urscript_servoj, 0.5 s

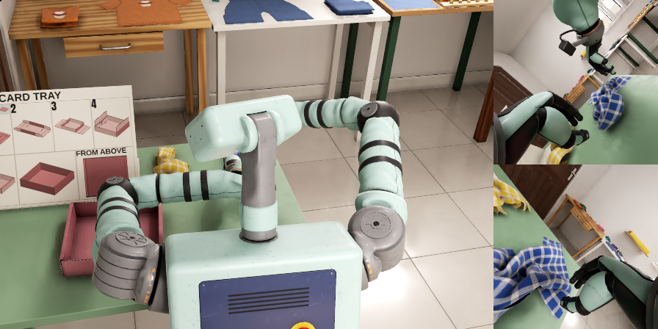R joints 122 48 -117 73 -102 36 -138, 736 -141 61, 9 2 -100, 97 20 9, 25, tips 13 20 105, 17 58 105, 3 58 105. L joints 89 28 -69 108 56 -128 135, 587 -20 72, 48 5 -88, -87 -8 -48, 16, tips 12 -25 104, 17 -54 105, 3 -55 105. Torso joints 125. Base. Camera -636 157 972, 81 -14 -57, -16 -99 3
servoj([2.1239, 0.8388, -2.0432, 1.2798, -1.7878, 0.6275, -2.4163]) # right
rq_move(176) # right
set_thumb([0.013, 0.020, 0.105]) # right
set_index([0.017, 0.058, 0.105]) # right
set_middle([0.003, 0.058, 0.105]) # right
servoj([1.5597, 0.4958, -1.2014, 1.8787, 0.9799, -2.2342, 2.3623]) # left
rq_move(203) # left
set_thumb([0.012, -0.025, 0.104]) # left
set_index([0.017, -0.054, 0.105]) # left
set_middle([0.003, -0.055, 0.105]) # left
set_torso([0.125])
set_base([0.000, 0.000, 0.0000])

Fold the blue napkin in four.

servoj([2.0890, 0.8129, -2.0284, 1.1733, -1.6707, 0.6950, -2.5572]) # right
rq_move(177) # right
set_thumb([0.013, 0.021, 0.105]) # right
servoj([1.5727, 0.4388, -1.2272, 1.8090, 0.9338, -2.2099, 2.3629]) # left
